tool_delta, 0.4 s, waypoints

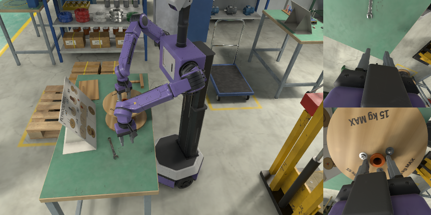R -206 950 1166, -1 100 0, 82 1 57, 52. L -143 904 774, 0 100 0, 92 0 38, 40. Base. Camera 1981, 2 66 75, 100 -3 0

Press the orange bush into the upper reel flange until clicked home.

R539532406 L500500500500500500500 B500500500
